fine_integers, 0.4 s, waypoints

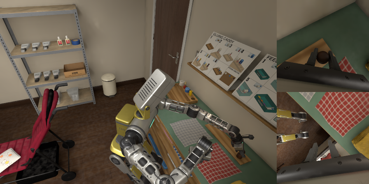R 429 -77 172, -3 15 -99, 98 18 0, 34. L 738 191 62, 56 -2 -83, -4 -100 0, 33. Base. Camera 328 -710 1093, -32 73 -60, 91 41 0
42907,-7728,17154,-19306,-23276,-1464,3400,73830,19118,6164,29902,-641,9249,3322,0,0,0

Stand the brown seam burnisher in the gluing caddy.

42926,-7715,17162,-19306,-23276,-1465,3400,72687,20458,7913,29893,-656,9251,2745,-6,0,-1
